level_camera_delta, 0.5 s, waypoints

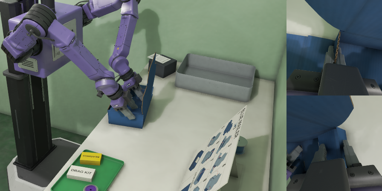R 9 838 1282, 55 80 23, -15 37 -92, 44. L 59 887 1491, 60 79 -10, -16 0 -99, 6. Base. Camera 1670, 3 51 86, 100 -7 0

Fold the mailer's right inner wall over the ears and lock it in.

R501521501474502495499 L502507500500499500494 B500500500
